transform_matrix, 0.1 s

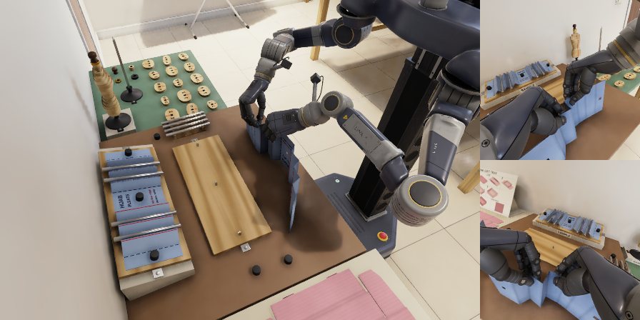R 467 -115 130, 0 47 -88, 99 12 6, 0, tips 16 42 124, 22 53 125, 3 51 125, -13 49 122, -28 49 110. L 437 -65 134, 1 -48 -88, -96 24 -14, 0, tips 15 -44 124, 20 -55 126, 3 -52 124, -13 -48 121, -27 -51 110. Base. Camera 812 565 790, -26 -62 -74, -92 39 -1
right matrix: -0.133 0.991 -0.001 0.467 0.872 0.118 0.474 -0.115 0.470 0.063 -0.880 0.130; gripper: 0.000; thumb: 0.016 0.042 0.124; index: 0.022 0.053 0.125; middle: 0.003 0.051 0.125; ring: -0.013 0.049 0.122; little: -0.028 0.049 0.110
left matrix: -0.282 -0.959 0.007 0.437 -0.844 0.244 -0.477 -0.065 0.456 -0.141 -0.879 0.134; gripper: 0.000; thumb: 0.015 -0.044 0.124; index: 0.020 -0.055 0.126; middle: 0.003 -0.052 0.124; ring: -0.013 -0.048 0.121; little: -0.027 -0.051 0.110
base: 0.000 0.000 0.000

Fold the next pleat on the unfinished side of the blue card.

right matrix: -0.139 0.990 -0.027 0.462 0.870 0.135 0.474 -0.102 0.472 0.042 -0.880 0.131; thumb: 0.019 0.075 0.105; index: 0.019 0.033 0.116; middle: 0.005 0.043 0.120; ring: -0.011 0.043 0.119
left matrix: -0.227 -0.972 0.068 0.436 -0.863 0.168 -0.476 -0.067 0.451 -0.167 -0.877 0.133; thumb: 0.020 -0.077 0.105; index: 0.019 -0.031 0.114; middle: 0.004 -0.044 0.120
